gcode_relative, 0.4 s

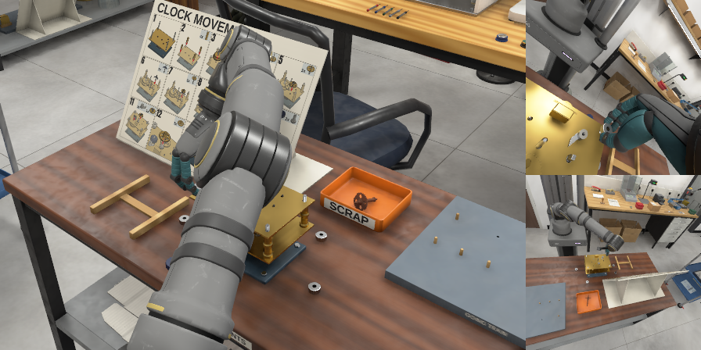R 413 291 127, 1 0 -100, -97 24 -1, 11, tips 13 26 104, 20 50 105, 5 49 105. Base. Camera -143 -296 702, 63 52 -57, 63 -78 -1

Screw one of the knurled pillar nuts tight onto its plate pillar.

G91 G1 X0.1 Y-0.3 Z-3.9 A0.0 B0.0 C0.5 S0.0
